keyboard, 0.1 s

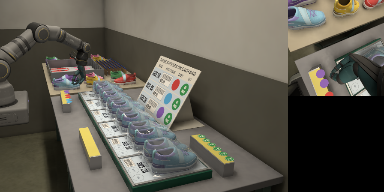R -404 441 1625, -57 68 -47, 52 74 43, 0, tips 13 33 103, 14 44 104, 5 36 61. Base. Camera 505, 0 30 95, 100 -1 0

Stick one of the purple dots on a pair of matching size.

> a1 f5 s1 k2 e4 j3
